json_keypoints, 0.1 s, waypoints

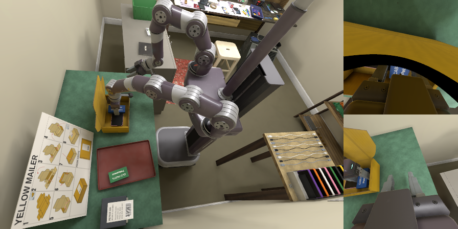R 466 -280 140, 77 -2 -64, -2 -100 1, 40. L 542 -77 29, 0 0 -100, -1 -100 0, 62. Base. Camera 439 466 946, -24 -46 -85, -97 12 21
{"right": {"points": [373.3, -278.4, 216.3, 466.4, -250.3, 139.8, 465.4, -310.6, 140.2]}, "left": {"points": [541.5, -77.2, 149.2, 541.6, -118.2, 29.2, 542.0, -36.0, 29.2]}, "base": [0.0, 0.0, 0.000]}

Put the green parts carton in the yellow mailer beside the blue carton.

{"right": {"points": [373.4, -278.9, 216.9, 466.2, -250.7, 140.0, 465.0, -311.0, 140.2]}, "left": {"points": [530.7, -75.5, 199.2, 531.6, -117.1, 79.4, 532.1, -34.8, 79.1]}, "base": [0.0, -0.2, 0.000]}
